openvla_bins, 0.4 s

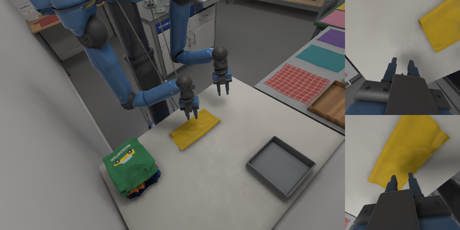R 107 7 905, 24 67 70, -96 7 27, 33. L 287 -128 943, 26 75 61, -95 11 28, 32. Base. Camera 796, -16 -61 -78

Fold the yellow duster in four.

156 120 136 123 92 96 96 153 121 125 116 93 98 100 128 128 128
